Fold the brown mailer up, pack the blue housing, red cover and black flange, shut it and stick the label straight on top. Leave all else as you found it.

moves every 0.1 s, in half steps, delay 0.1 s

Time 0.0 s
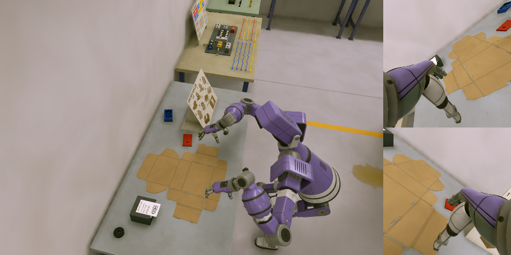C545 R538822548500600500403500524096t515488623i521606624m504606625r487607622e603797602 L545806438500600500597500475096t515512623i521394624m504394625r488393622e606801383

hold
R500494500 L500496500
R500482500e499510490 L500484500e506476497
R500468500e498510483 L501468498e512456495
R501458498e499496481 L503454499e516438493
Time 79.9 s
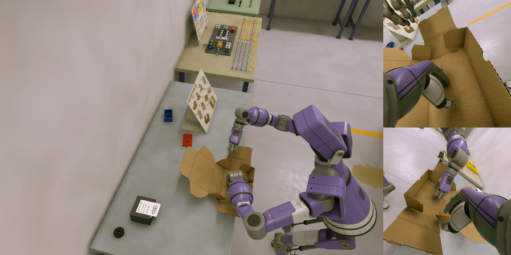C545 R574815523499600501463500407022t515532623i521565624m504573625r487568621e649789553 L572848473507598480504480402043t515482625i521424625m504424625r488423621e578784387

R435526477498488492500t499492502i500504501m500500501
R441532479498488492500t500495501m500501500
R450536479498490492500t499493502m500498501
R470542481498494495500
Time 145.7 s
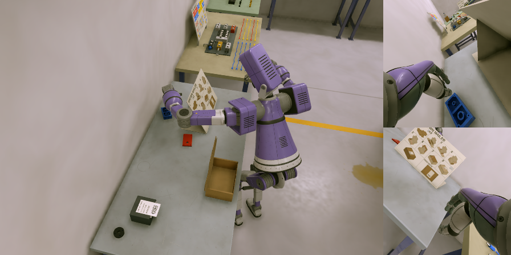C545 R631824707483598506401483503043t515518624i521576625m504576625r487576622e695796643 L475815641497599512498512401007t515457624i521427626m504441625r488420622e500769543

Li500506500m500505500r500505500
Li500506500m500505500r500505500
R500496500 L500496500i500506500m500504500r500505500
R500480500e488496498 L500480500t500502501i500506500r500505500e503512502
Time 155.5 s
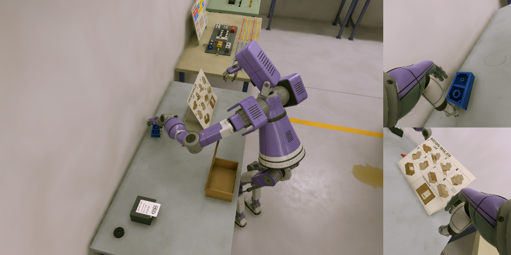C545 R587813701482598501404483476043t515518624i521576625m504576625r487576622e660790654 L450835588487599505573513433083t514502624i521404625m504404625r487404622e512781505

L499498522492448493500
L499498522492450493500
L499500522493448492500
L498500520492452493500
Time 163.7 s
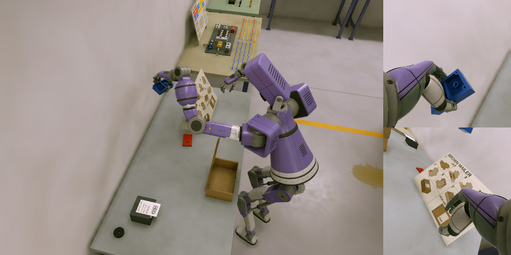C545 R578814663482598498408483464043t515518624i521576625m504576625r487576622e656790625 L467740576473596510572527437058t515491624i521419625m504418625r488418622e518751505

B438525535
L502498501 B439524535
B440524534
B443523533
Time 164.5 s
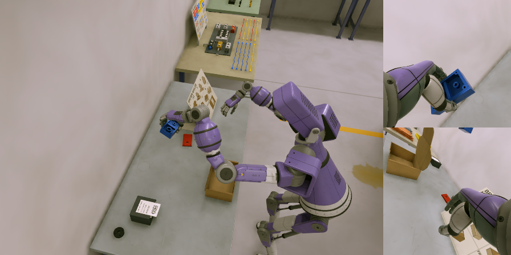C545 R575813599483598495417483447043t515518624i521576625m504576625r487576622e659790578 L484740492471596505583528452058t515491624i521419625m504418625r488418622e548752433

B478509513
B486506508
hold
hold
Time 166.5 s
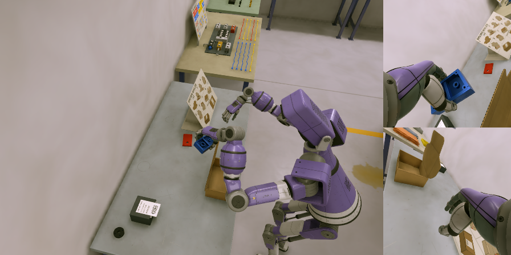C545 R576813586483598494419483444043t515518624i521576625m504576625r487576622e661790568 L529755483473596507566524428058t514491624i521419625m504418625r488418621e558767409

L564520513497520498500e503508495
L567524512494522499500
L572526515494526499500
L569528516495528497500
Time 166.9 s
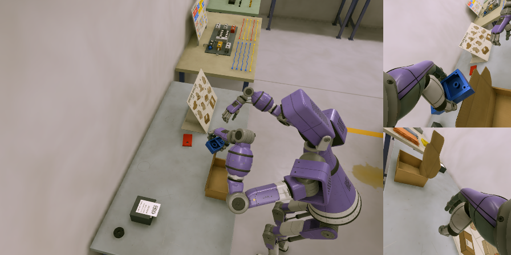C545 R576813586483598494419483444043t515518624i521576625m504576625r487576622e661790568 L544761485474596508553521418058t514491624i521419625m504418625r488418621e559770408

L563530514493526496500
L554532514493524496500
L548536513495526497500
L543546513493528496500
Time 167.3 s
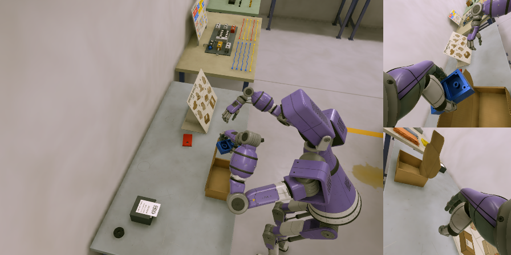C545 R576813586483598494419483444043t515518624i521576625m504576625r487576622e661790568 L558768489478597508536516408058t514491624i521419625m504418625r488418621e560774410

L540558515491532495500
L530560517493530496500
L520560513493526496500
L508564511493524496500
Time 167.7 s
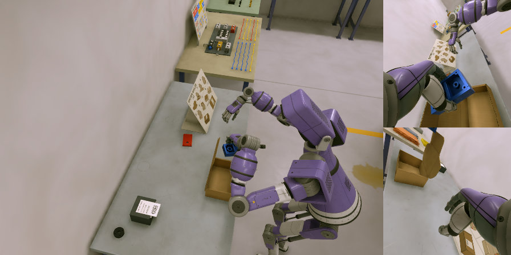C545 R576813586483598494419483444043t515518624i521576625m504576625r487576622e661790568 L567780492482598507515510402058t514491624i521419625m504418625r488418621e562781409

L499566511495524497500
L494572510495524497500
L487578511493524496500
L478588511494524494500
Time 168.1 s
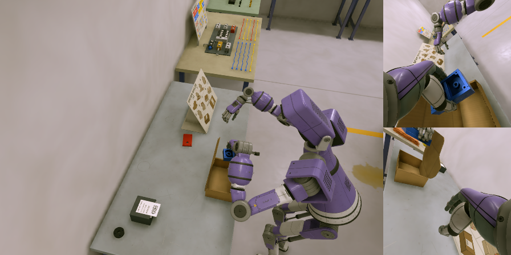C545 R576813586483598494419483444043t515518624i521576625m504576625r487576622e661790568 L567795495485599505496505400058t514491624i521419625m504418625r488418621e566788406

L474596510496522495500
L472590510495520497500
L476570507497516498500
L486540504498510499500
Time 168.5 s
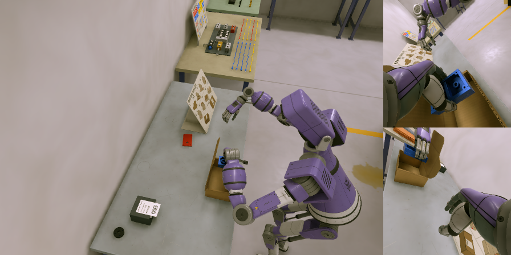C545 R576813586483598494419483444043t515518624i521576625m504576625r487576622e661790568 L562815497489599503480501402058t514491624i521419625m504418625r488418621e570794405

hold
hold
hold
hold
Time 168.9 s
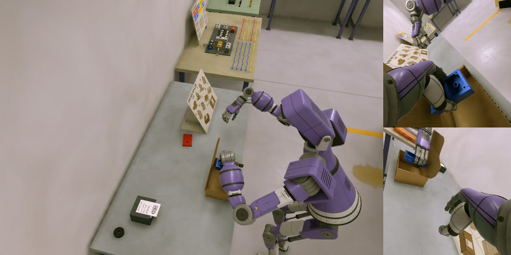C545 R576813586483598494419483444043t515518624i521576625m504576625r487576622e661790568 L560821497490599503475500403058t514491624i521419625m504418625r488418621e571795405

hold
L499496502
hold
L500496500
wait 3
L500530500500502500500t502458490i500524496m499512498r500506500
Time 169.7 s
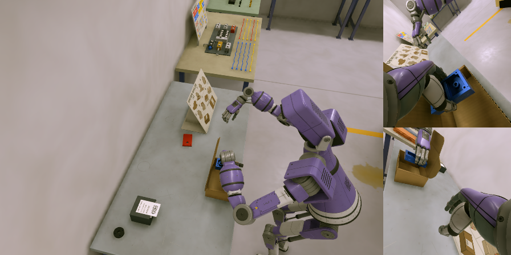C545 R576813586483598494419483444043t515518624i521576625m504576625r487576622e661790568 L560820497490599503475500403058t514491624i521419625m504418625r488418621e571795405

L499562502
L502578501500502500500
L502572501
L502572501
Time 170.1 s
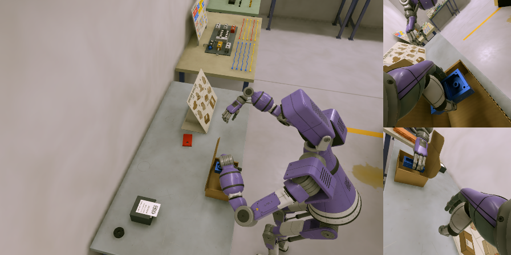C545 R576813586483598494419483444043t515518624i521576625m504576625r487576622e661790568 L560832498490599503474500403058t514491624i521419625m503418625r487418622e574799404

L500564500
L501548498
L501532498
L500514500
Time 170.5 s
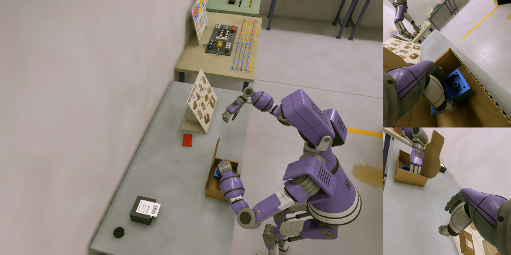C545 R576813586483598494419483444043t515518624i521576625m504576625r487576622e661790568 L560847498490599503474500403058t515491624i521419626m503418625r487418622e578804404

hold
hold
R500516488501520494500t500497500i500503500m500503500r500503500 L500500500t501468494i500518497m501509498r500504500
R499532477501538489500t500491500i500509500m500509500r500509500 Lt500489500i500506500m500503500r500501500
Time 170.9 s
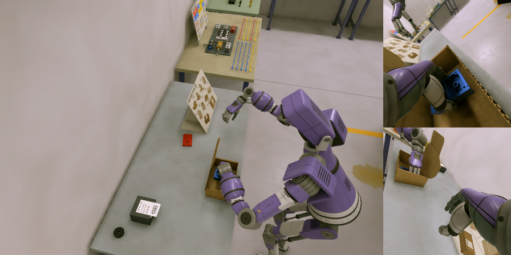C545 R576813586483598494419483444043t515518624i521576625m504576625r487576622e661790568 L560848498490599503474500403058t515491624i521419626m503418625r487418622e578804404

R500538470501544489500t500486500i500514500m500514500r500514500 Lt500501500i500499500m500499500r500499500
R498530474502540492500t500483500i500516500m500516500r500516500 Lt500501500i500499500r500499500
R500518484502524497500t500485500i500514500m500514500r500514500 Lt500501500i500498500m500498500r500498500
R498506495501508498500 Lt500501500i500498500m500498500r500497500
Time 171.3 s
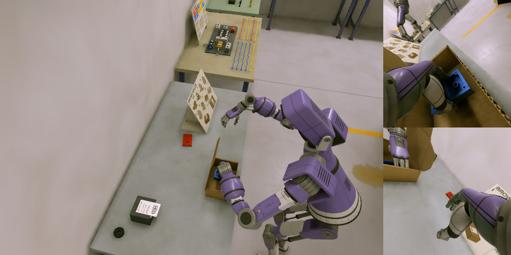C545 R576820581490599500405490470071t515504625i521590625m504590626r487591622e668796566 L560848498490599503474500403062t515494624i521417626m503417625r487417622e578804404

R500502500 Lt500505499i500495500m500495500r500494500
L500494500t500506500i500491500m500491500r500492500
L500466500t500504500i500494500m500494500r500495500
L500432500t500500501i500498500m501498500
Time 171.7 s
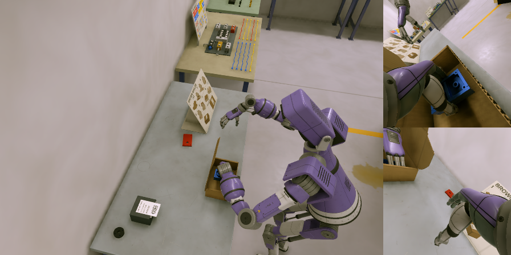C545 R576821581491600500404491473089t515495625i521599625m504598625r487599622e668797566 L560847498490599503474500403072t515498624i521411626m503411626r487410622e578804404

L500416500t500498500
L500412500
L501408498500498500500r500500499
L502406497503496504500
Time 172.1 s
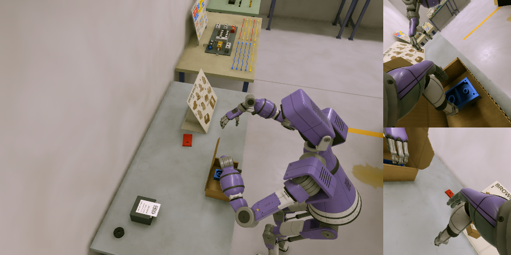C545 R576821581490600500404491473089t515495625i521599625m504598625r487599622e668797566 L560831498490599503474500403074t515498624i521409626m504409626r487408622e574799404

L505398491505492507500
L508396486506488510500
L507390483509484512500
L504394484511482513500
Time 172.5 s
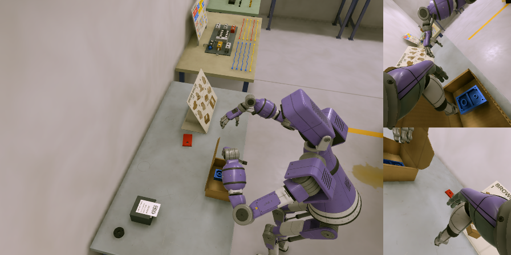C545 R576821581491600500404491473089t515495625i521599625m504598625r487599622e668797566 L561808496484599506480502402074t515498624i521409626m504409626r487408621e569792404

L499410486510484510500
L495426488507486508500
L489424487509486509500
L482420488511484509500
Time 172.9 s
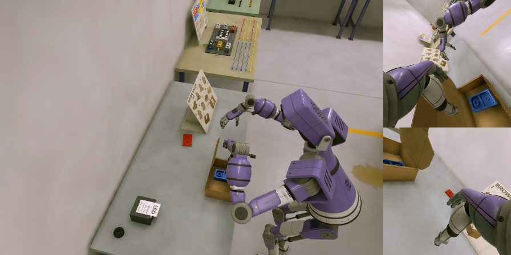C545 R576821581490600500404491473089t515495625i521599625m504598625r487599622e668797566 L560788493475596510492508401074t515498624i521409626m504409626r487408621e565785403

L477428487510484508500
L475440488508484507500
L462442486509482505500
L452442483511478504500
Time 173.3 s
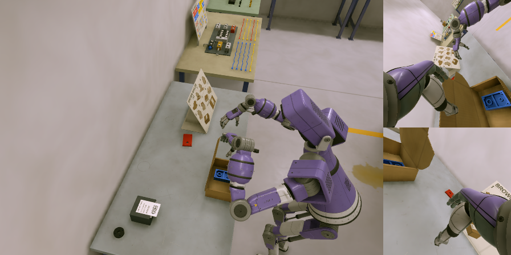C545 R576821581490600500404491473089t515495625i521599625m504598625r487599622e668797566 L556773490468594514503515401074t515498624i521409626m504409626r487408621e562778404

L446456482511478501500
L443470482507480499500
L443484482506482497500
L440494480505482496500
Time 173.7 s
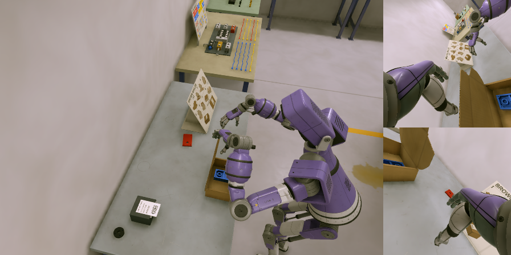C545 R576821581490600500404491473089t515495625i521599625m504598625r487599622e668797566 L544763486465592515518522404074t515498624i521409626m504409626r487408621e561774402

L434510475502480492500
L427520471501478489500
L435526473501482489500
L445528476500486491500
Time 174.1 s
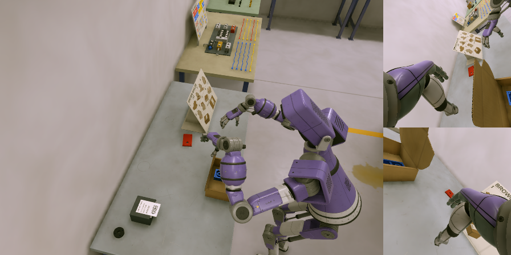C545 R576821581490600500404491473089t515495625i521599625m504598625r487599622e668797566 L530764481469594512534523409074t515498624i521409626m504409626r487408621e562774399

L440542471499484490500
L436554467496482486500
L442552468495484488500
L456546473496488491500
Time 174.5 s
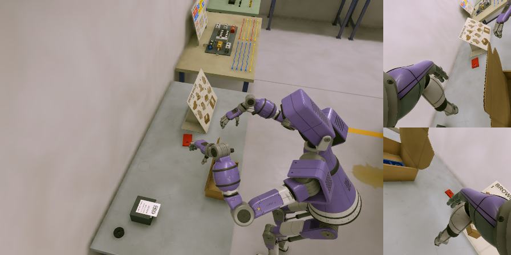C545 R576821581490600500404491473089t515495625i521599625m504598625r487599622e668797566 L517773474476597508547518413074t515498624i521409626m504409626r487408621e563776396

L454556468497488489500
L444572460496484486500
L443582455494484485500
L446582456493486487500
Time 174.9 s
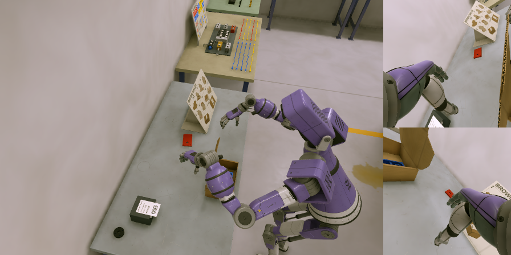C545 R576821581490600500404491473089t515495625i521599625m504598625r487599622e668797566 L506786467485599503557511418074t515498624i521409626m504409626r487408621e565778395

L452576459494486490500
L463560468496488491500
L478536481
L492512493498498499500
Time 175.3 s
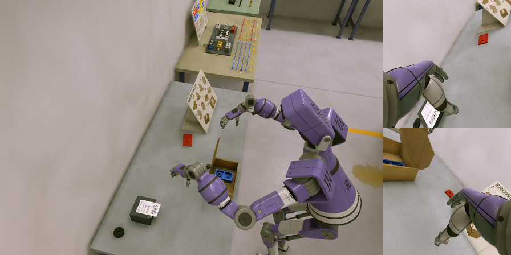C545 R576821581490600500404491473089t515495625i521599625m504598625r487599622e668797566 L496802458494600498565502424074t515498624i521409626m504409626r487408621e566781395

L500500500
hold
B501500500
B505503500
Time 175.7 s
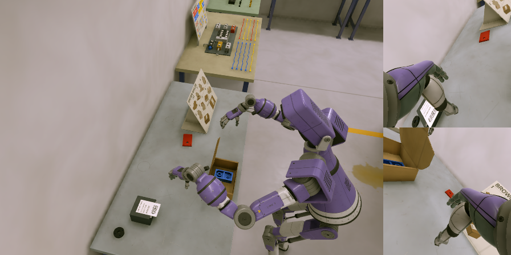C545 R576821581490600500404491473089t515495625i521599625m504598625r487599622e668797566 L495804457495600497566501425074t515498624i521409626m504409626r487408621e566781395

B514509500
B524516501
B533522501
B540526501
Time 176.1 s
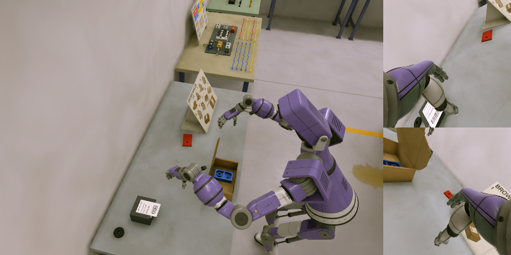C545 R570821580490600500404491473089t515495625i521599625m504598625r487599622e662797565 L489803457494600497566502425074t515498624i521409626m504409626r487408621e559781395

B545530501
B550533502
B553535502
B553535502
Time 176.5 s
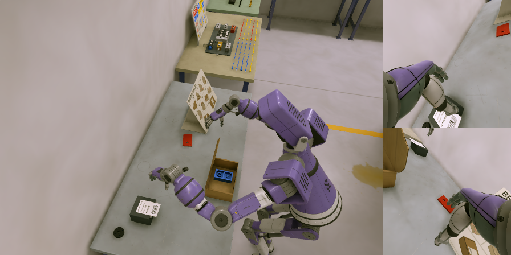C545 R546821579490600500404491472089t515495625i521599625m504598625r487599622e638797564 L466803455494600497566502425074t515498624i521409626m504409626r487408621e537781393

B550533501
B547530501
B543527501
B535523501
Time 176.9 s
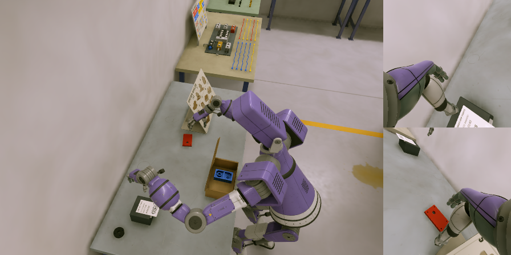C545 R518821576490600500404491472089t515495625i521599625m504599625r487599622e611797562 L439804452495600497567502425074t515498624i521409626m504409626r487408621e510781391

B527518501
B517512501
B507505500
hold
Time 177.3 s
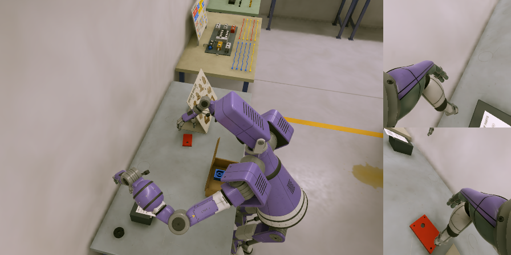C545 R502821575491600500405491472089t515495625i521599625m504599625r487599622e595797561 L423804451495600497567501426074t515498624i521409626m504409626r487408621e495781390

hold
hold
R498500499
hold
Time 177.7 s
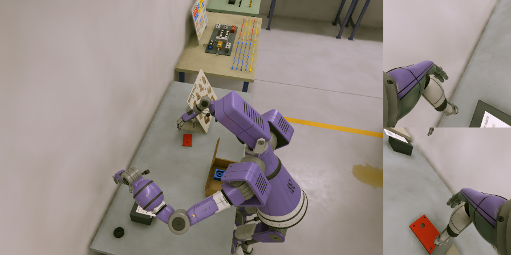C545 R503821575490600500405491472089t515495625i521599625m504599625r487599622e596797561 L424803451495600497567502426074t515498624i521409626m504409626r487408621e495781390

hold
hold
R503520499500520496500
R504540497501540489500
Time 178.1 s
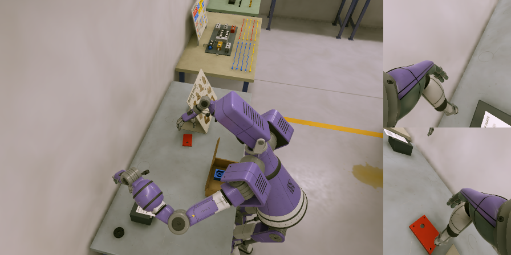C545 R503821575491600500404491473089t515495625i521599625m504599625r487599622e595797561 L424804451495600497567501426074t515498624i521409626m504409626r487408621e495781390

R505548496502546488500
R504540497503540490500
R504524497503524495500
hold
